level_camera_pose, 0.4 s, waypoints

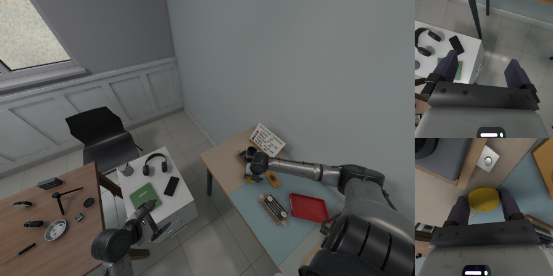R 253 753 330, 0 100 0, 96 0 -29, 64. L -189 606 112, 42 72 55, 65 18 -74, 94. Base. Camera 769, 0 77 64, 100 0 0
R563688332500600500596500471064 L453652278542572555565518426094 B500500500

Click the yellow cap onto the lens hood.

R563689333500600500596500470058
